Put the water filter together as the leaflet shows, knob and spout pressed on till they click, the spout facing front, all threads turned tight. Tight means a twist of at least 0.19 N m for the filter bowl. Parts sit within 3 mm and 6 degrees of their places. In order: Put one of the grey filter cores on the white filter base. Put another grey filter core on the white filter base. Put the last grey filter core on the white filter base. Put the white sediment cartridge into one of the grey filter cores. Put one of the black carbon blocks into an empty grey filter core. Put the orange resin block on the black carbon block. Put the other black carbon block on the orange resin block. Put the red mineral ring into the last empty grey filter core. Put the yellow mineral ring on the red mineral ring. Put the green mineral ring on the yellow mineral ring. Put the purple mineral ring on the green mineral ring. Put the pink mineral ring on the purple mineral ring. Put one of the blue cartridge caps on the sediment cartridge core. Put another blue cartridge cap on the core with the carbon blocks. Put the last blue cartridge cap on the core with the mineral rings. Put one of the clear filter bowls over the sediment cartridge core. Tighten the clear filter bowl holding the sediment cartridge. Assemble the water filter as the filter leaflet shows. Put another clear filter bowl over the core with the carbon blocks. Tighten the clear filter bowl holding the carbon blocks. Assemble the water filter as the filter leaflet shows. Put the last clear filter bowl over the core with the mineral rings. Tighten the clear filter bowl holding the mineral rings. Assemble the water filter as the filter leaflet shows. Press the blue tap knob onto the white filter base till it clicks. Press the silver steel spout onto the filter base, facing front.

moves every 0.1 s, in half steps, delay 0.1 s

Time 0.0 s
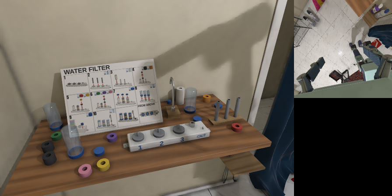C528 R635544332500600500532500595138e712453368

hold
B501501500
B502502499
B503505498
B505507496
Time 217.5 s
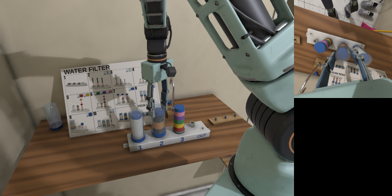C528 R503586398500600500428500431055e503468325

hold
hold
hold
hold
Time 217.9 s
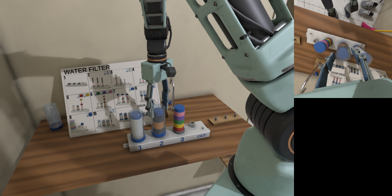C528 R503586398500600500428500431065e503468325

hold
R500500500500456500500
R500500500500412500500
R500498500500398500500
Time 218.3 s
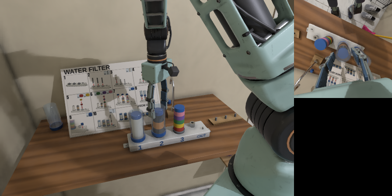C528 R503586398500600500453500412065e507466327

R500498500500398500500
R499500498500398500500
R500500500500398500500
R500500500500398500500e527490511
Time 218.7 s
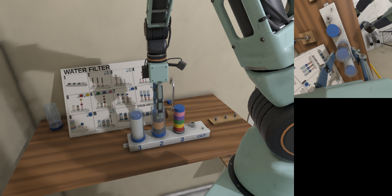C528 R503586398500600500519500402065e513463329

R500498500500398500500
R500500500500398500500
R501500502500398500500
R500500500500400500500
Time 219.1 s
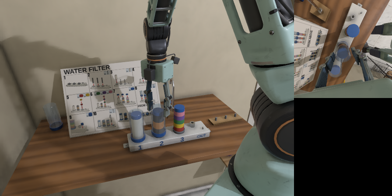C528 R503586398500600500583500444065e520461332

R500500500500400500500
R500500500500398500500
R500498500500398500500
R500500500500398500500
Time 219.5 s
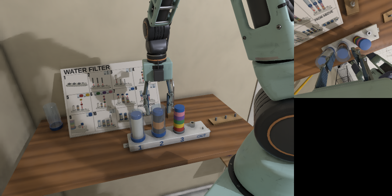C528 R503586398500600500596500527065e526459335

R500500500500398500500
R500500500500398500500
R500500500500398500500
R500500500500398500500
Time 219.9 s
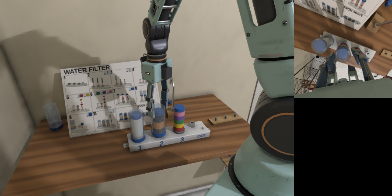C528 R503586398500600500550500586065e530458337

R500500500500398500500e506498504
R500500500500398500500
R500500500499396498500
R502498499500398500500
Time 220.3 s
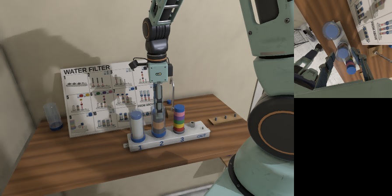C528 R503586398500600500485500599065e531458338

R500498500500398500500
R500500500500398500500
R498500501500404500500
R500500500500440500500
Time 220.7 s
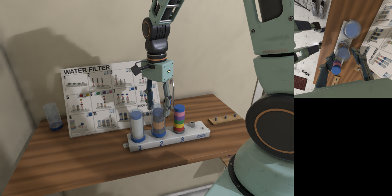C528 R503586398500600500420500560065e534458340

hold
hold
hold
R500500500500500500483
hold
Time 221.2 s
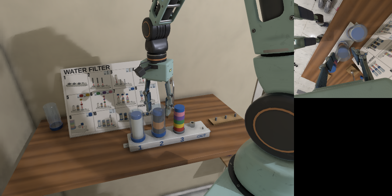C528 R503586398500600500411500546065e535458341

hold
hold
hold
hold
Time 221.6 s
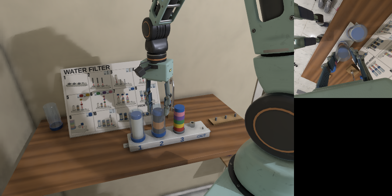C528 R503586398500600500411500546055e535458341

R500500500500500500490
hold
hold
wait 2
R500500500500544500500
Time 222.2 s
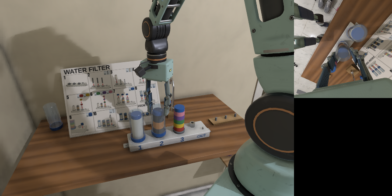C528 R503586398500600500411500546054e535458341

R500500500500588500500
R500500500500604500500
R500500500500602500500
R500500500500602500500
